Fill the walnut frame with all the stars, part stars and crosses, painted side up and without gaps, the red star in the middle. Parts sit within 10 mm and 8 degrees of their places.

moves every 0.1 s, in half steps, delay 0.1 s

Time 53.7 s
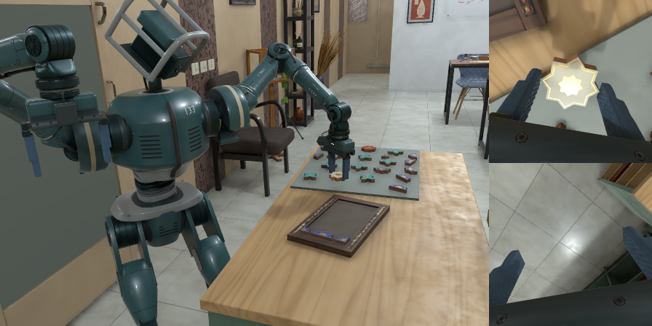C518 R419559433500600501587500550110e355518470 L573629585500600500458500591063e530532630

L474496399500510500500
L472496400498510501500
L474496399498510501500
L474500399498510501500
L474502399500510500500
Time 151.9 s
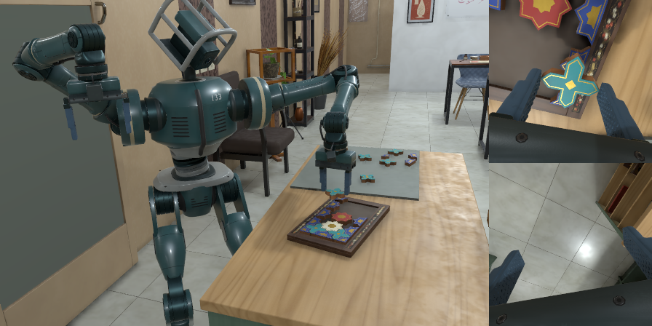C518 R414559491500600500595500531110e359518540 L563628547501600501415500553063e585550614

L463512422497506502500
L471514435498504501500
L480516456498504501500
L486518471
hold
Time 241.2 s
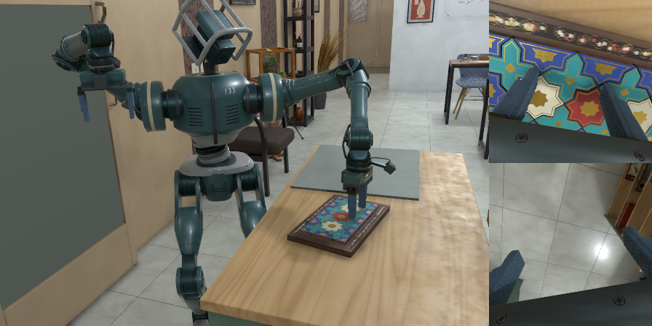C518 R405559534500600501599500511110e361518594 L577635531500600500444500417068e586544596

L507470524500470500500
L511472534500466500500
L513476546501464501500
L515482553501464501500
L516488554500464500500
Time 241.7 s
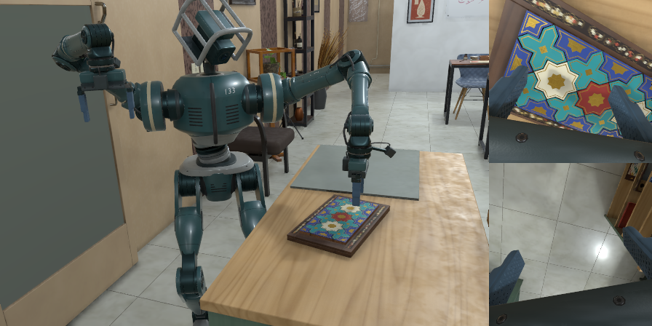C518 R405559534500600501599500511110e361518594 L579628537500600500466500406090e589539605

L517490555500464500500
L517494558500464500500e524508563
L517496558500462500500e524514563
L517498558501462499500
L516498557501464499500
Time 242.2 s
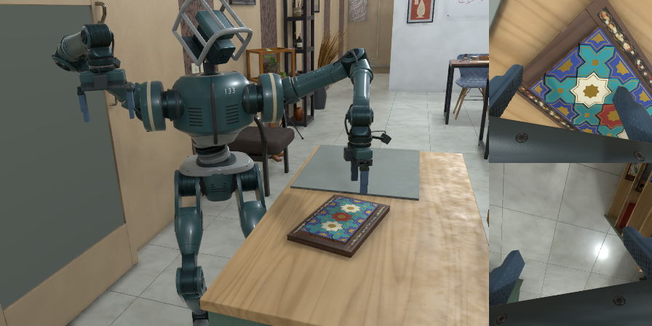C518 R405559534500600501599500511110e361518594 L583625554500600499505499400100e595539622

L516500557500464500500
L517500555500464500500
L517502555501464501500
L516504554501464501500
L513502548500464500500
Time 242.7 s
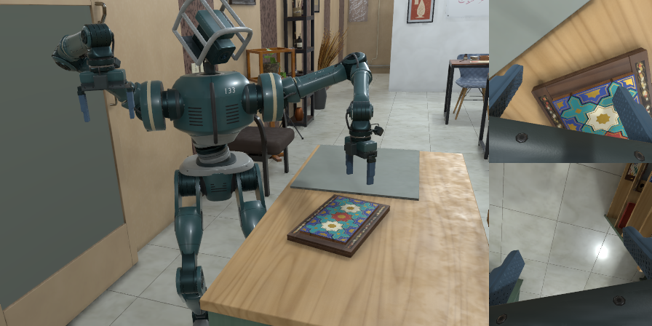C518 R405559534500600501599500511110e361518594 L587625569500600499538500408100e599543639

L512502544501464499500
L511502540503464500500
L509504536501464501500
L508504528500464500500
L508502523500464500500
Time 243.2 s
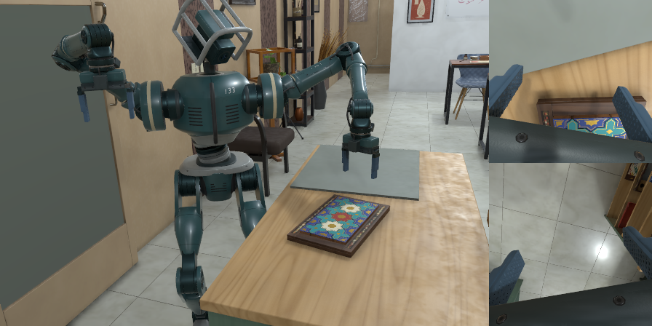C518 R405559534500600501599500511110e361518594 L590626581500600500568500426100e594534647

L504502518500472500500
L503500514500484500500
L503500506500492500500
L501500501
hold
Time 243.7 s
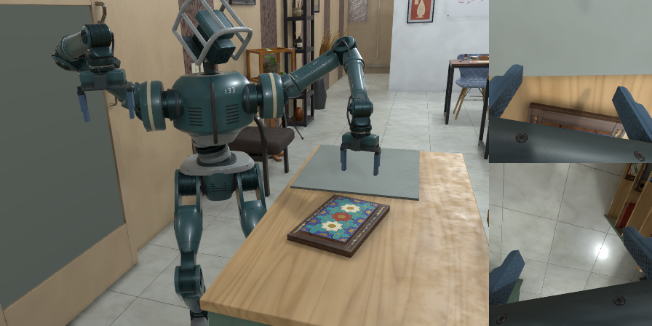C518 R405559534500600501599500511110e361518594 L591626585500600500582500443100e592530649

hold
B504497500
B515491501
L499500499 B527484502
B534481502
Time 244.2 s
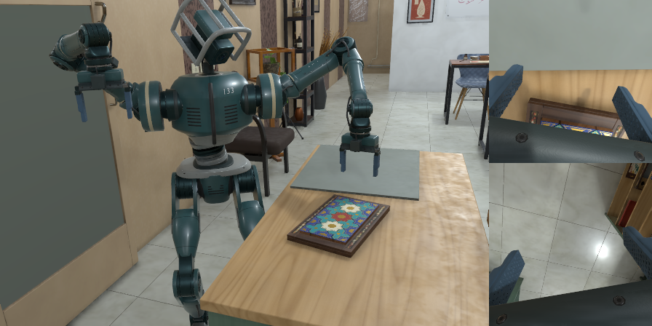C518 R403559530500600500599500511110e360517591 L590626582500600500582500443100e591530646

B531482501
B519489501
hold
hold
hold
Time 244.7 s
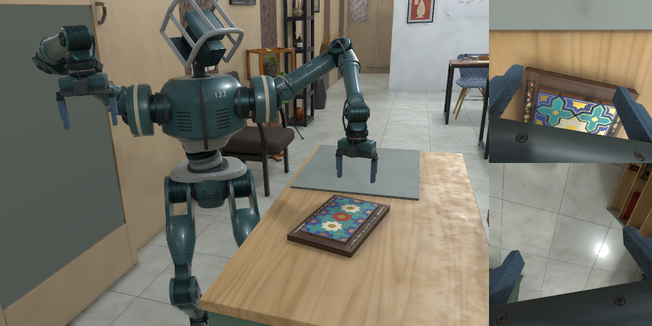C518 R398559518500600501599500511110e354518577 L585626570500600500583500444100e585530633

hold
hold
hold
hold
hold
L499520499
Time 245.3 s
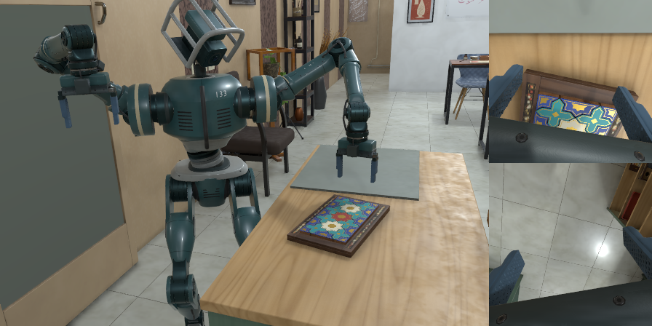C518 R399559518500600501599500511110e355518577 L585626571500600500583500444100e585530634

L499540499
L499554499
L501556499
L500546500
L497534497
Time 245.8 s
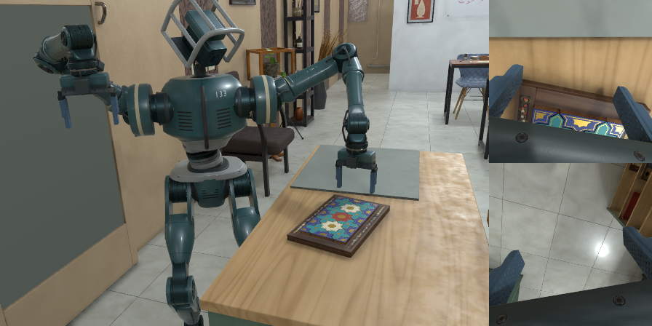C518 R399559518500600501599500511110e355518577 L585637570500600500583500444100e588536630

L495518480
L495506463
L491500447
L487500437500502500500
L486498436e521610493
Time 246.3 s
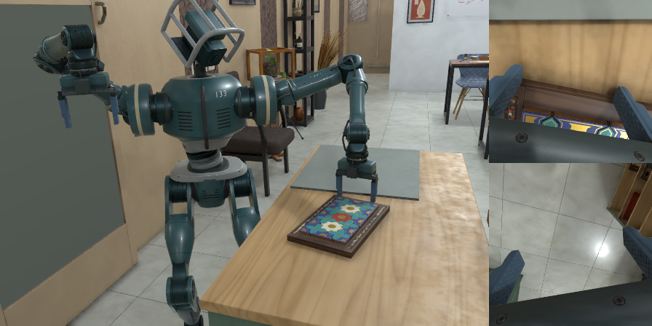C518 R399559518500600500599500511110e355518577 L583642564500600501582500443100e593546626

Re500500500 L491498450e511646506
L495498460497496500500e498662504
L493500452
L490502443
L486500428
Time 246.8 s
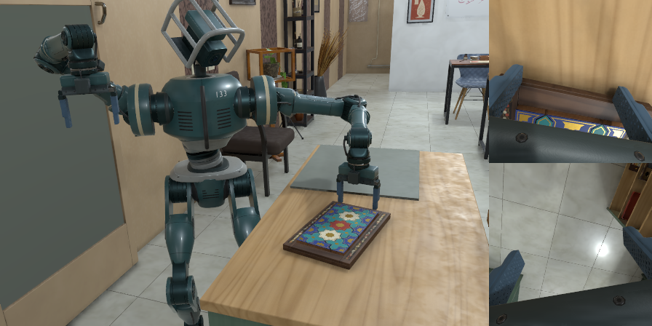C518 R399559519500600500599500511110e355518577 L581642552500600501582501443100e594583625

L485500426
L485500426
L485498426
L485498426
L485498426497498500500
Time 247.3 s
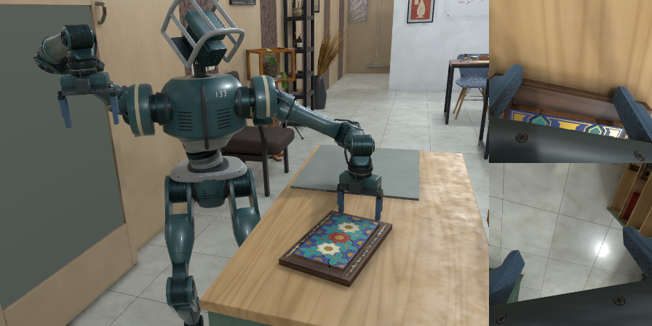C518 R399559518500600500599500511110e355518577 L577642532500600501582501442100e586600605

L488500429
L488500432
L490498443
L493498457
L495496480
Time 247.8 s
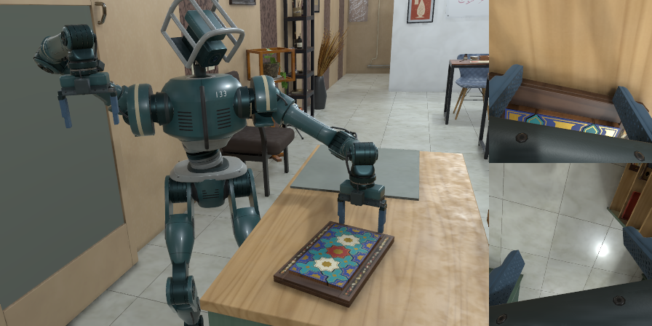C518 R399559518500600500599500511110e355518577 L574642515500600501582501443100e578602588

L500494503
L505480517
L515456522
L529438528
L543430539500502500500e539452532
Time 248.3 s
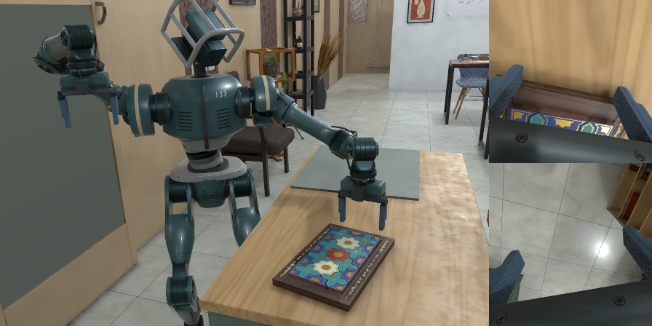C518 R399559518500600501599500511110e355518577 L575637515500600500582500443100e579601588

L557432551500504500500e550432549
L562438557501504501500e544438555
L557450554501504501500e533450552
L550462547e524458546
L541470538500502500500e517466539
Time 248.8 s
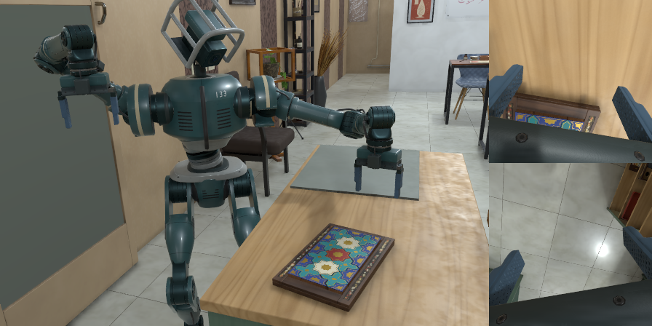C518 R399559518500600501599500511110e355518577 L588621527500600500581500441100e590586601

L529480528
L519488517
hold
hold
L500500500
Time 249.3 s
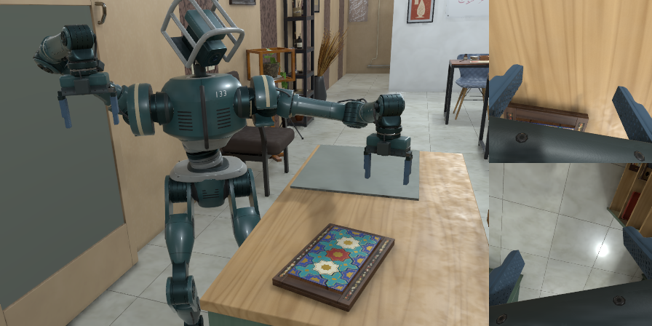C518 R399559518500600501599500511110e355517577 L597615535500600500580500440100e593581608

hold
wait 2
B501499501
B504497502
B508494503
B511491504
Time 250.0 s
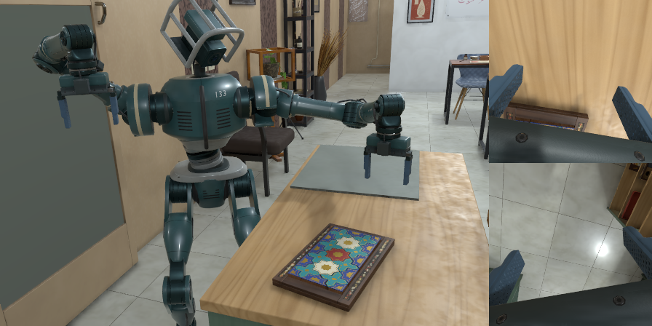C518 R399559518500600500599500511110e354517576 L597615535500600500580500440100e593581607

B514488506
B517485507
B521483508
B524481509
B526479511
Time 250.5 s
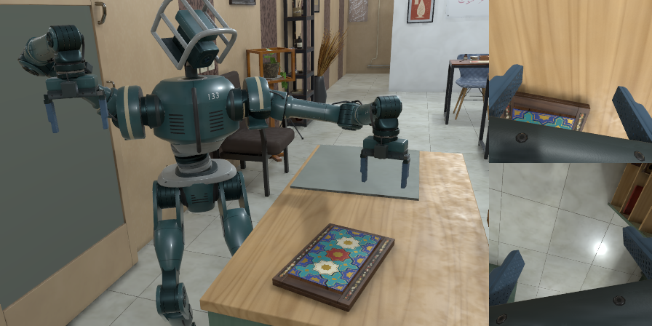C518 R395559505500600500599500514110e349517565 L592615528500600500582500442100e587581601

B529477512
B532475513
B534472514
B536470515
B538469515
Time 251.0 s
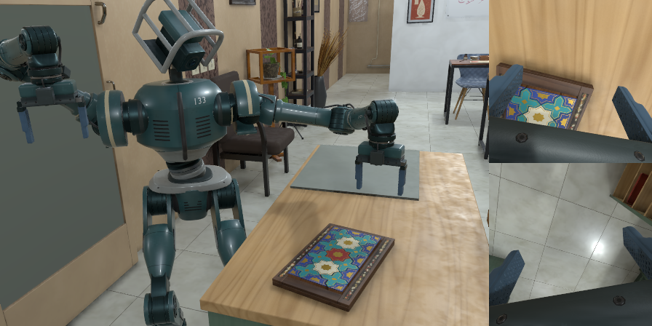C518 R389559483500600501598500519110e341517541 L585615516500600500584500447100e577581589

B540468516
B542466517
B544465518
B545464518
B547463519
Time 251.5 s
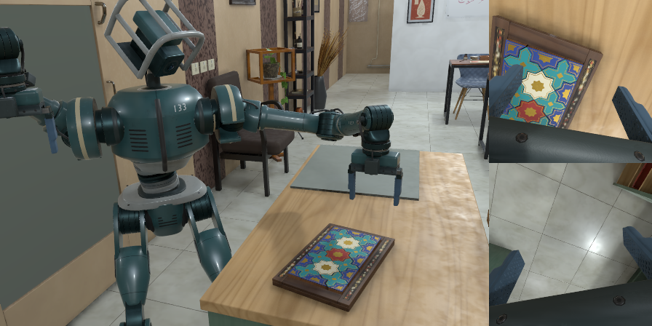C518 R383559454500600500597500525110e332517510 L577615499500600500588500452100e564581572

B547463519
B548462519
B547462519
B548461520
B549461519
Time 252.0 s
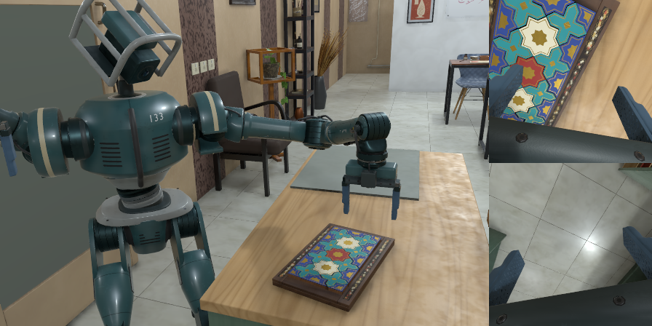C518 R379559420500600501595500532110e324517472 L569615479500600500591500459100e551581551

B548461519
B548462519
B546463519
B546464519
B544465518
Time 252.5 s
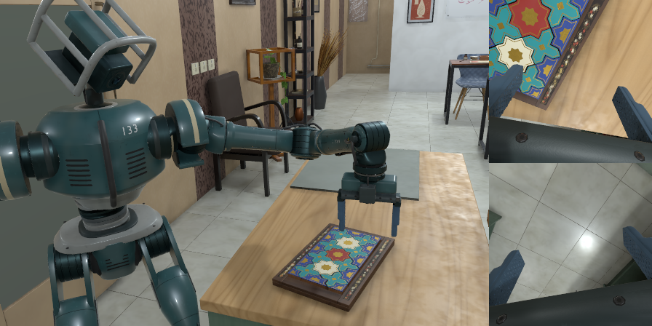C518 R377559389500600501592500539110e318517433 L562615461500600500594500465100e539581529

B543466517
B541467516
B539468516
B537470515
B535472514
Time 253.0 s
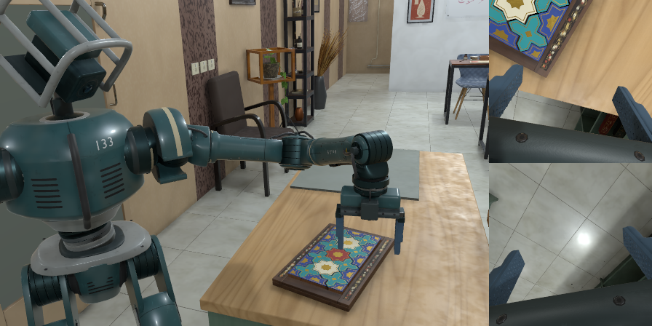C518 R377559359500600501590500545110e316517399 L558615442500600500596500471100e529581509

B533474513
B530475513
B527477511
B525480510
B522483509
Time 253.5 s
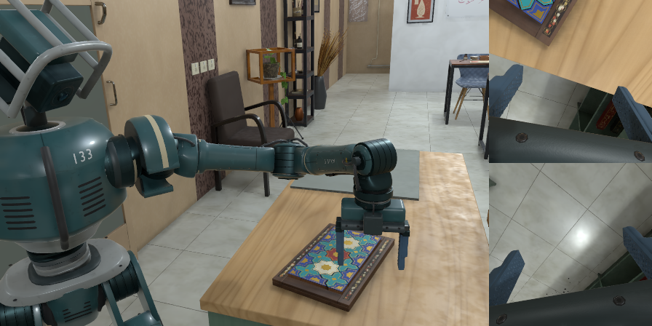C518 R379559334500600501587500549110e315517373 L555615427500600500597500476100e523581493

B519485508
B516487506
B512489505
B509492504
B506495503
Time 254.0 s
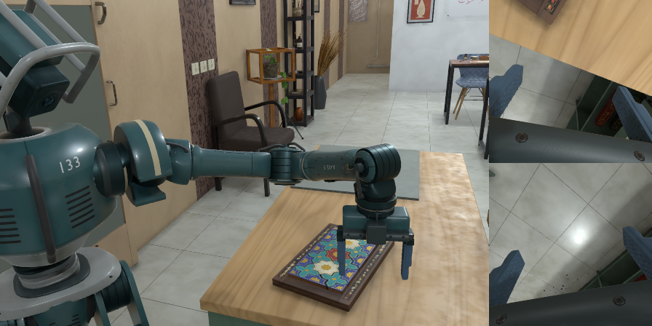C518 R380559322500600501586500552110e316517358 L553615420500600500598500479100e520581484

hold
hold
hold
hold
hold
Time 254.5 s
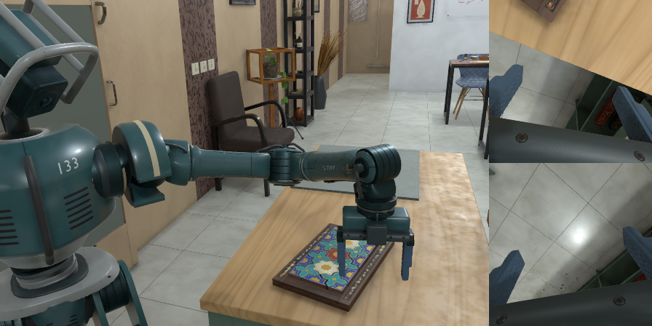C518 R381559321500600501586500552110e316517356 L553615419500600500598500479100e520581483

B500499499
B499494495
B498489492
B499489491
B500494495
hold
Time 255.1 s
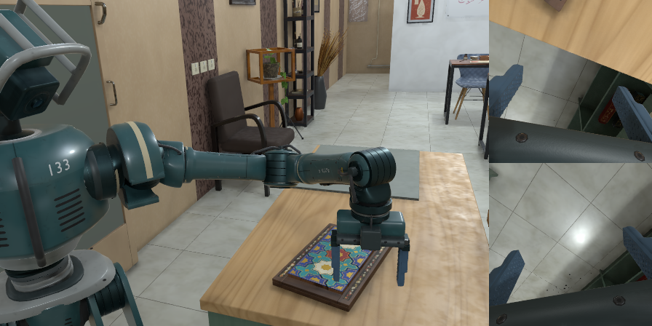C518 R374559320500600501587500550110e311517356 L549614414500600500597500477100e517581479

hold
hold
hold
hold
hold
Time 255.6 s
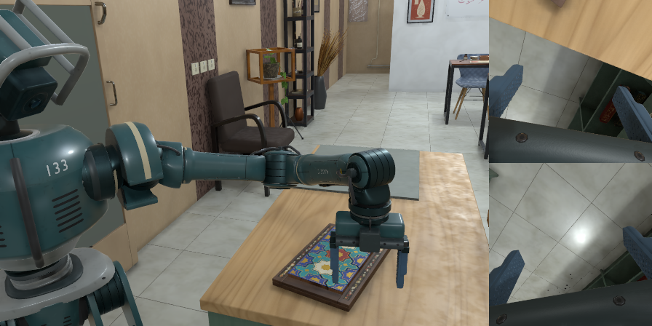C518 R374559319500600501587500550110e310517356 L549615414500600500597500477100e517581479

hold
hold
hold
hold
hold
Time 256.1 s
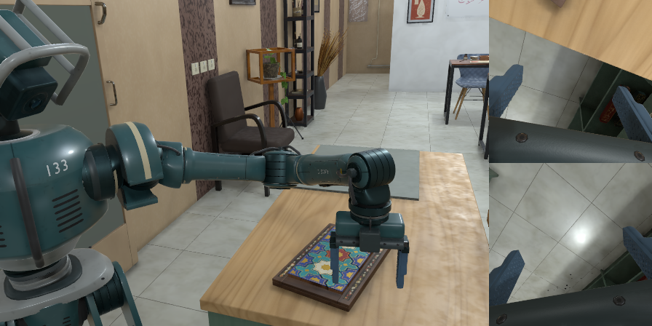C518 R374559319500600501587500550110e310517356 L549615414500600500597500477100e517581479

hold
hold
hold
hold
hold
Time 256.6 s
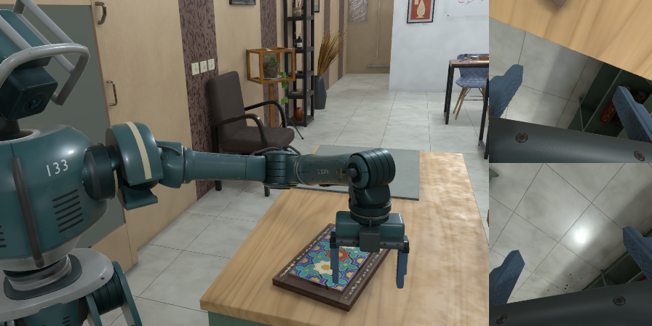C518 R374559319500600501587500550110e310517356 L549615414500600500597500477100e517581479

done
